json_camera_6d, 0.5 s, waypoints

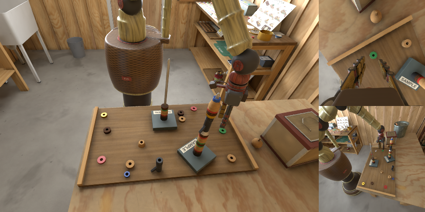R 281 59 739, 1 73 68, -34 65 -68, 46. Camera 622, 4 -72 -69
{"arm": {"position": [0.281, 0.059, 0.739], "rotation": [0.939, 0.230, -0.257, -0.345, 0.645, -0.682], "gripper": 0.046}}

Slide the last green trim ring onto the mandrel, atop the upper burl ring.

{"arm": {"position": [0.290, 0.070, 0.736], "rotation": [0.938, 0.221, -0.266, -0.345, 0.642, -0.684], "gripper": 0.046}}
